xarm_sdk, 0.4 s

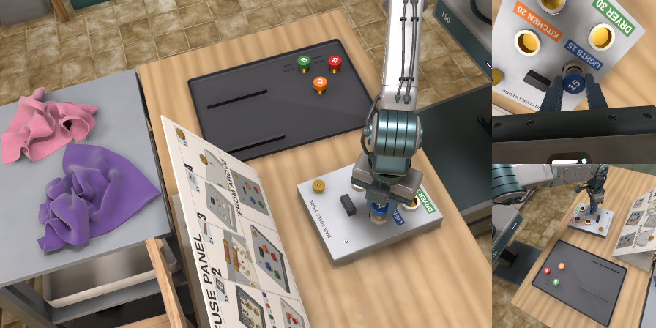R 588 369 82, 0 0 -100, -65 76 0, 30. Camera 906 787 999, -10 -55 -83, -93 34 -11
arm.set_servo_cartesian([587.7, 369.1, 81.6, 179.9, 0.2, -139.8])
arm.set_gripper_position(233)

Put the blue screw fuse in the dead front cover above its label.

arm.set_servo_cartesian([586.8, 368.7, 73.0, 179.9, 0.3, -139.8])
arm.set_gripper_position(0)
